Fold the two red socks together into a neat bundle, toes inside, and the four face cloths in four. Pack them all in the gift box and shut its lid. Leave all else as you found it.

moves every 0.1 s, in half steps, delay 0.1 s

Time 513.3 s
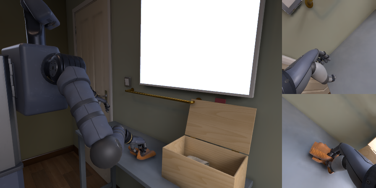C509 R498621465516597515572478566000t515542623i522557626m504556625r487550622l473552609e476563361 L424590571506600503414507449051t515486624i521420626m504420626r487420621l472418609e325516549

hold
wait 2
R495498496499500502500t503515494i499488495m500494497r500501500l500501500
R492496493497500503500t502506498i499494497m500498499r500505500l499504500
R494494492497500503500t501488501i499508499m500510500r500513500l498514501
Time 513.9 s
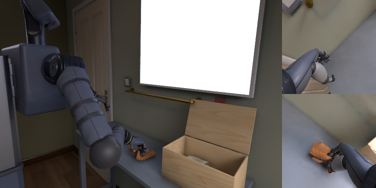C509 R497621464516598515572478566000t515542623i522557626m504556625r487550622l473553609e476563361 L424590571506600503414507449051t515486624i521420626m504420626r487420621l472418609e325516549

R493492494497500503500t500491502i499503500m500504500r500508499l500508500
R495488496497500503500t500482502i500511500m500512500r500510499l500510500
R496486501496500505500t500493501i500504500m500504500r500506500l501505500
R497486503497500503500t500488500i500510500m500511500r500511500l500512500
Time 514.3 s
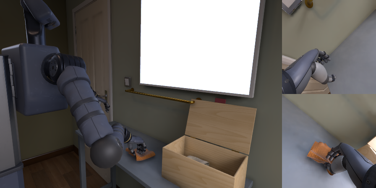C509 R496619463513598512572482567016t515532624i521563626m504563625r487561621l472563609e477562360 L424590571506600503414506449051t515486624i521420626m504420626r487420621l472418609e325516549

R497486503497500503500t500498500i500502500m500502500r500505501l501505500
R496486505497500503500t500493500i500507500m500507500r500509500l500508500
R496486505497500503500t500498500i500502500m500502500r500504500l500503500e514496508
R494486507497500503500t500496500i500504500m500504500r500505500l500504500
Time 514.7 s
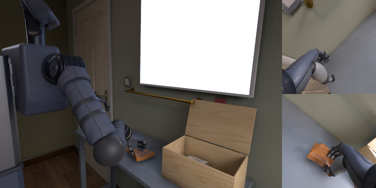C509 R495616464511599510573485567032t515523625i521570625m504571625r487571622l472573610e478562362 L424590571506600503414507449051t515486624i521420626m504420626r487420621l472418609e325516549

R494486507498500501500i500502500
R491488508497500503500
R491490508t500499500i500501500l500501500
R491492508498500501500t500499500
